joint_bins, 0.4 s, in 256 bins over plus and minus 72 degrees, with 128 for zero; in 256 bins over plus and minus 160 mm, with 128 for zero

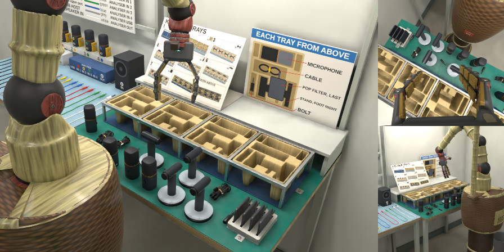R joints -2 13 25 98 -11 62 -23, 493 -31 266, -29 -18 -94, -52 85 0, 102. Torso joints 285. Base. Camera -349 -710 825, 69 50 -52, 61 -79 4

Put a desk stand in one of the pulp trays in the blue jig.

119 138 134 128 95 130 120 178 128 128 128 128
